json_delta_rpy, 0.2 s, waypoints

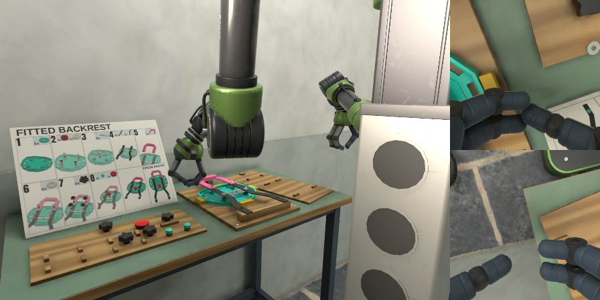R 307 -425 159, 0 0 -100, 15 99 0, 23, tips 0 -20 129, 12 20 131, -12 20 131. L 488 114 73, 2 6 -100, 39 92 6, 0, tips 0 6 128, 12 -4 130, -12 -5 130. Base. Camera -286 511 355, 80 -56 -19, -57 -82 0

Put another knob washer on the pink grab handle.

{"right": {"position": {"x": 0.0, "y": -0.1, "z": -0.1}, "grip": 0.18, "thumb": {"thumb_x": 0.0, "thumb_y": 0.1, "thumb_z": -0.1}, "index": {"index_x": 0.0, "index_y": -0.7, "index_z": 0.0}, "middle": {"middle_x": 0.0, "middle_y": -0.7, "middle_z": 0.0}}, "left": {"position": {"x": -2.2, "y": 16.7, "z": 0.4}, "thumb": {"thumb_x": 0.0, "thumb_y": 3.0, "thumb_z": 0.5}, "index": {"index_x": 0.0, "index_y": -3.5, "index_z": -0.5}, "middle": {"middle_x": 0.0, "middle_y": -3.0, "middle_z": 0.0}}, "base": {"forward": 0.0, "left": 0.1, "turn_left": 0.0}}
